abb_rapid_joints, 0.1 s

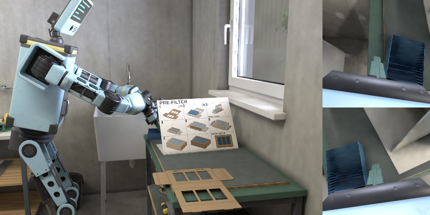R joints 71 0 -72 58 24 -73 -109, 615 -14 835, 51 -10 -86, -20 -98 0, 0. L joints 70 27 -68 68 -136 54 32, 655 195 838, 52 -11 -85, -20 -98 0, 0. Torso joints 491. Base. Camera 299 -1749 1294, 18 97 -17, 98 -18 -1
T_ROB_R: MoveAbsJ [70.6,0.1,-72.4,57.6,23.6,-73.2,-108.7], vmax, fine, tool0;
T_ROB_R: g_MoveTo 0.0;
T_ROB_L: MoveAbsJ [69.6,27.1,-68.1,67.9,-136.0,54.3,31.8], vmax, fine, tool0;
T_ROB_L: g_MoveTo 0.0;
Set_torso [490.6];
Set_base [0.0,0.0,0.0];

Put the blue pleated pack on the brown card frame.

T_ROB_R: MoveAbsJ [70.2,-0.9,-72.6,55.1,23.2,-71.5,-108.9], vmax, fine, tool0;
T_ROB_R: g_MoveTo 15.0;
T_ROB_L: MoveAbsJ [69.1,26.3,-68.3,66.3,-136.2,53.1,31.4], vmax, fine, tool0;
T_ROB_L: g_MoveTo 15.0;
Set_base [0.3,-0.2,0.0];
